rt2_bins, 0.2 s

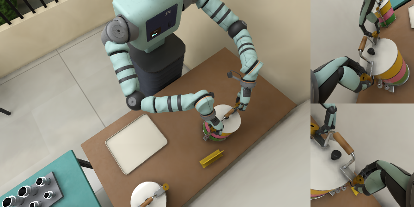R 606 -104 204, 1 0 -100, 99 11 1, 18, tips 13 25 104, 18 58 105, 4 55 106. L 595 79 205, 1 1 -100, -79 62 0, 18, tips 13 -24 104, 18 -53 106, 4 -55 105. Base. Camera 661 -436 1020, -37 22 -90, 61 79 -6

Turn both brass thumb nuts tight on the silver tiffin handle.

0 128 129 128 128 128 128 243 128 128 128 128 128 128 128 128 128 128 128 128 128 128 128 246 128 128 128 128 128 128 128 128 128 128 128 128
